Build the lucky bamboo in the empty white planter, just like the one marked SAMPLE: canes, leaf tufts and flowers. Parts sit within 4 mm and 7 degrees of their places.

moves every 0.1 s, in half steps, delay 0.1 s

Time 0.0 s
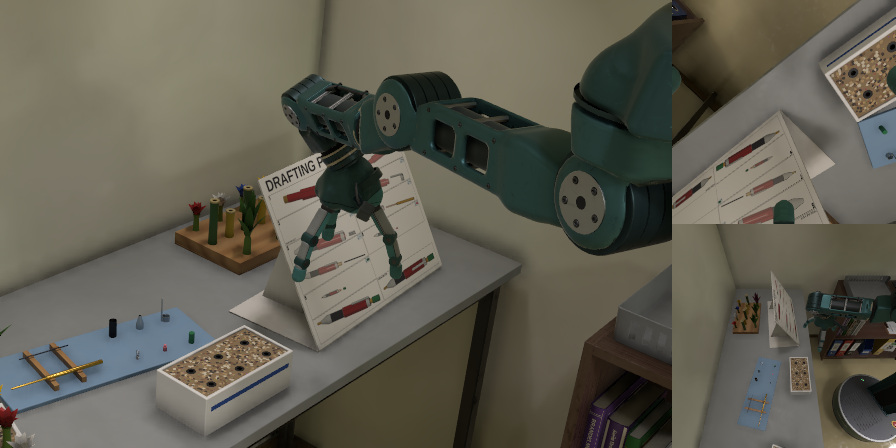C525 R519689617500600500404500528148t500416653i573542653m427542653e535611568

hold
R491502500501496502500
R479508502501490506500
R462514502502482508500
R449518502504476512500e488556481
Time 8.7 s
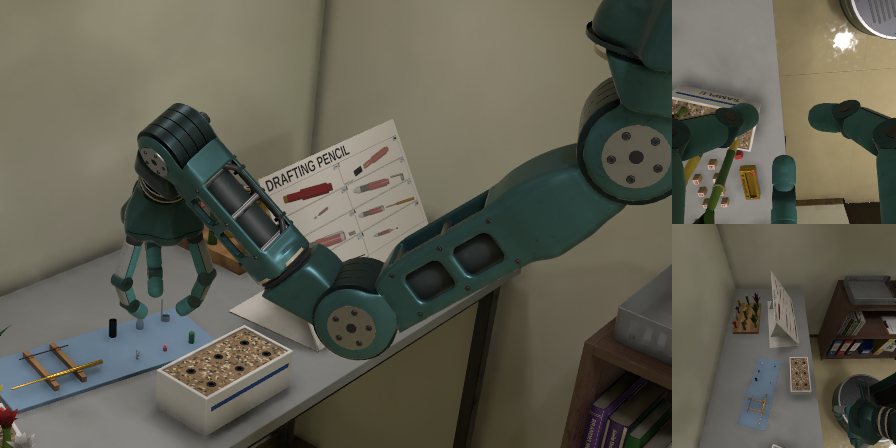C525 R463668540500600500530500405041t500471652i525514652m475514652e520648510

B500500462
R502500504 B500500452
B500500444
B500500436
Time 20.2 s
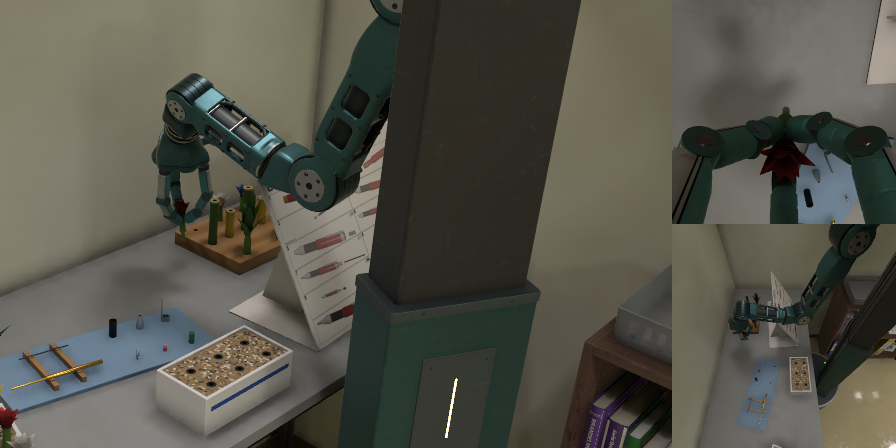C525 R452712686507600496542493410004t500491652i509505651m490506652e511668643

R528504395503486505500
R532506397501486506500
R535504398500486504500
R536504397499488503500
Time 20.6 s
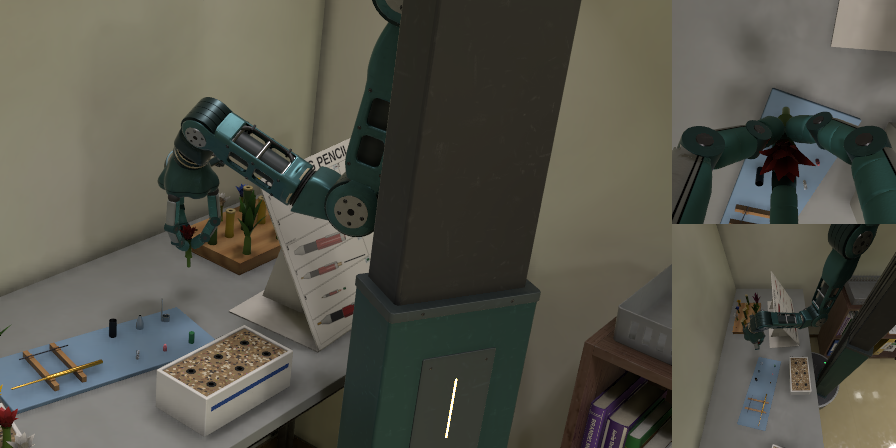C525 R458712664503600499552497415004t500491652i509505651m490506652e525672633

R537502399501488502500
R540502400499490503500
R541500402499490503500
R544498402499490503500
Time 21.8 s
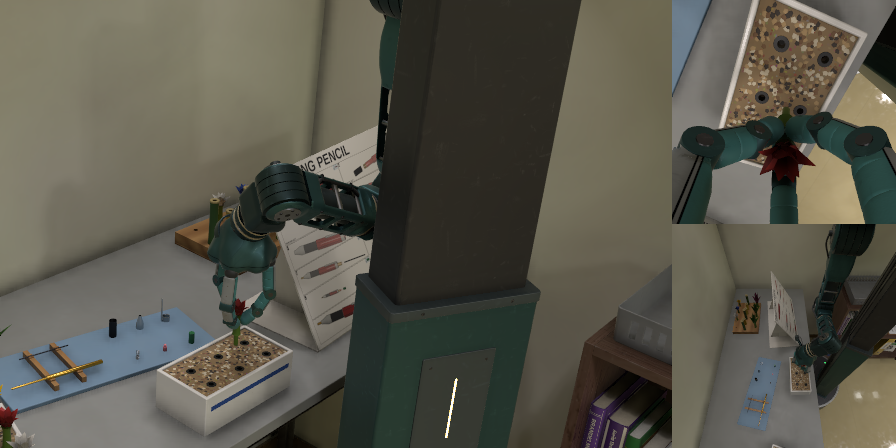C525 R483711604499600500568501427004t500491652i509505651m490506652e541672636

R508502480t500506497i493497497m508494495
Rt500505498i495498498m507495497
Rm507495496
Ri494497497m507495496
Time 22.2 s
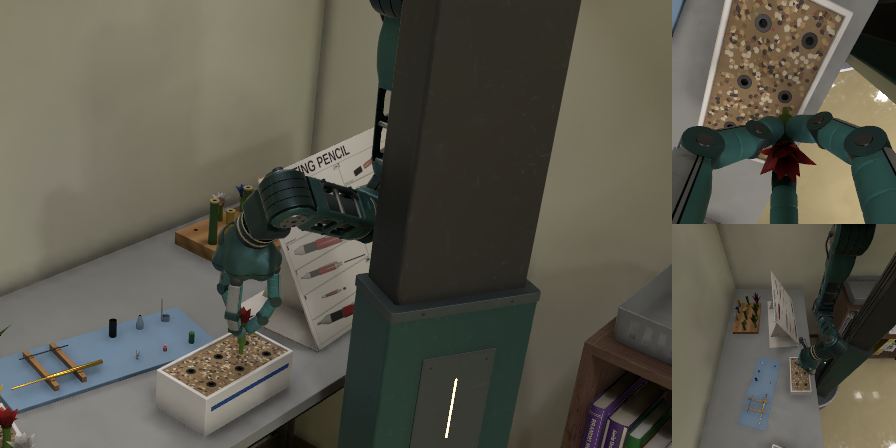C525 R485711600500600500569500427005t500491652i510505652m490506652e539672635

Ri494497497m507495496
R498510501i494497497m507495496
R499520503i494497497m507495496
R501526502i494497497m507495496
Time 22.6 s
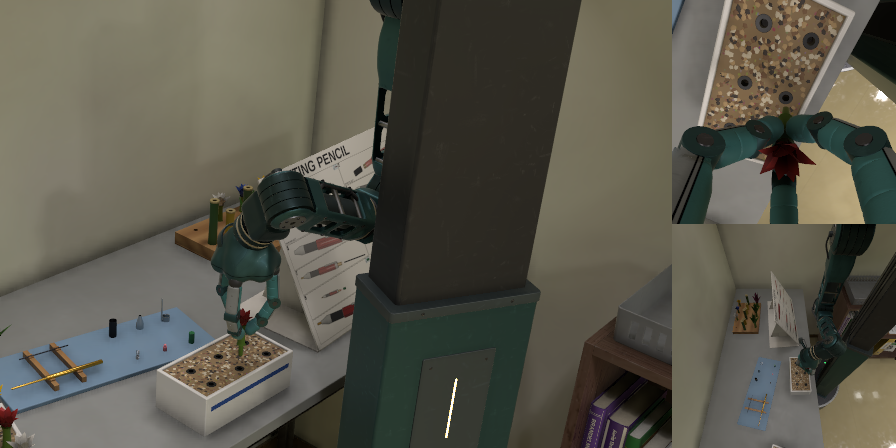C525 R485712600500600499569499427005t500491652i510506652m490506652e539672635

R500524500i494497497m507495496
R500520500i494497497m507495496
R500514500i494497497m507494496
R500510500i494497497m507494496
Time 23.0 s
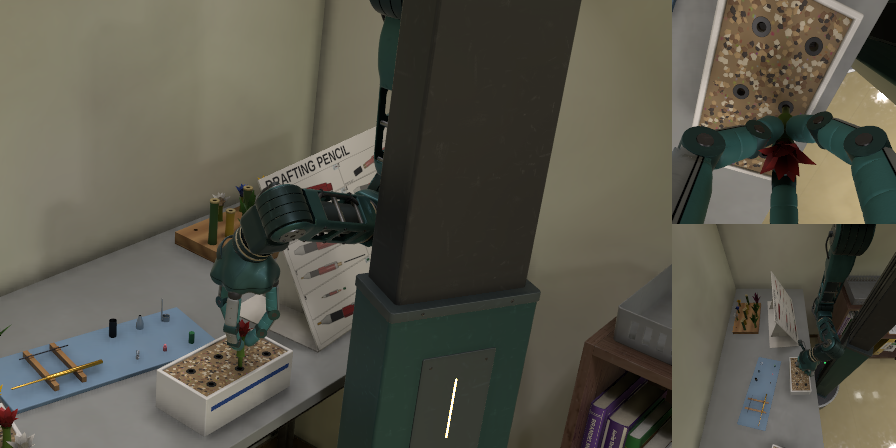C525 R485717601500600499569499427005t500491652i510506652m490506652e540672636

R500510500i494497497m507494496
Ri494497497m507494496
Ri494497497m507494496
R500500500m507494496
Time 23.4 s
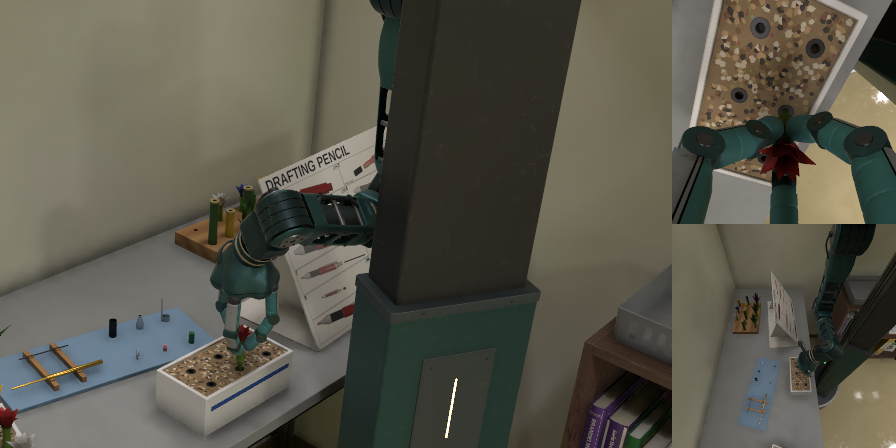C525 R485719601500600499569499427005t500491652i510506652m490506652e541672636

Rm507494496
Rm507494496
R500504500m507494496
R500510500m507494496
R500514500m507494496
R500516500i495497497m507494496
R500512500m507494496
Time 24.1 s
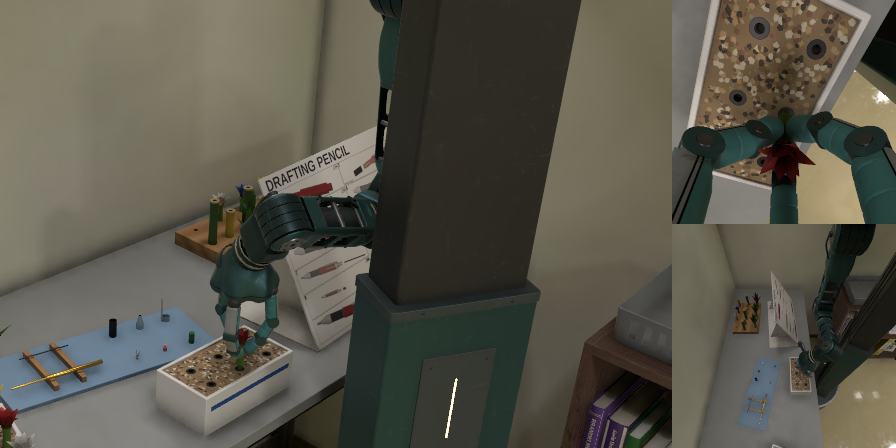C525 R485720601500600499569499427005t500491652i510506652m490506652e541672637

R500508500t500504498i496498498m505496497
R500504500t500501499i499499499m502499499
Rt500499500i501500500m499500500
Rt500499500i501501500m499501500
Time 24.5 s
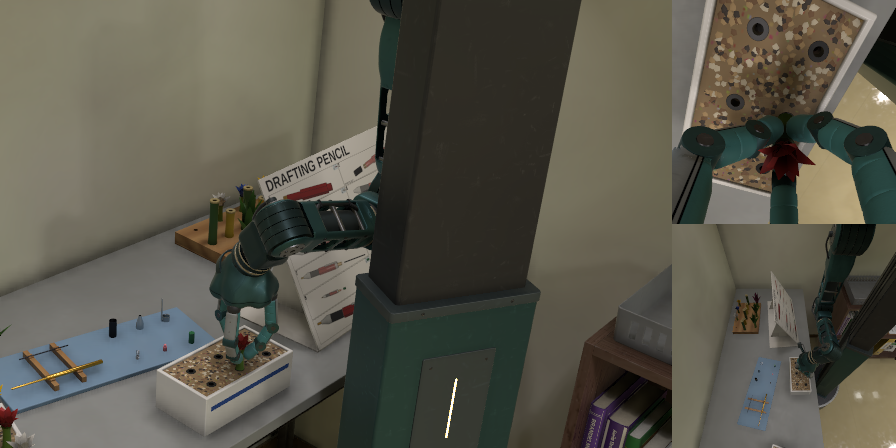C525 R485722601500600499569499427005t500490652i510506652m490506652e541672637

Rt500498500i502501500m498501500
Rt500497500i502501500m498501500
Rt500493500i505503500m495503500
Rt500488500i510506500m491505500
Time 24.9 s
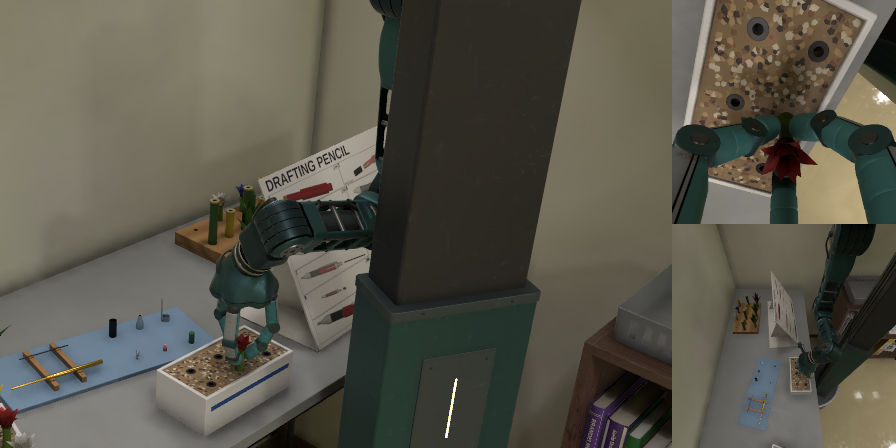C525 R485722601500600499569499427010t500488652i512507652m487507652e541672637

Ri508505501m493504500
hold
Rm498501500
hold
hold
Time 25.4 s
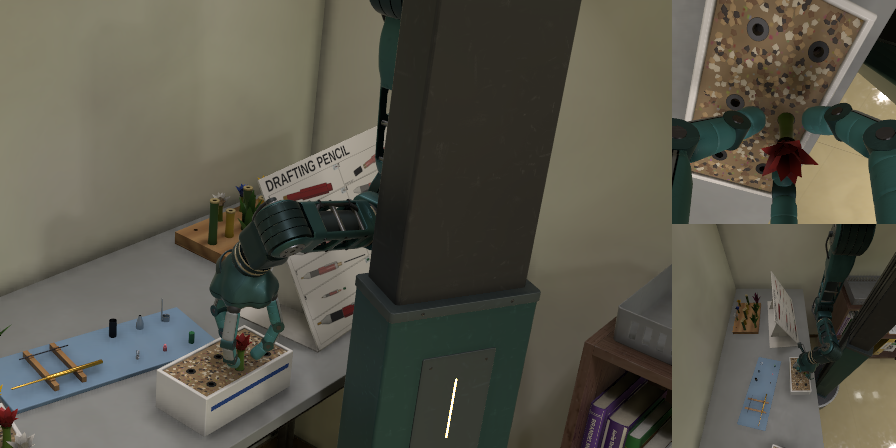C525 R485722601500600499569499427031t500476652i521512653m479512652e541672637

hold
R500496500t500495500i505503500m495503500
R500490500
R500484500m496502500
R500478500
R500468500
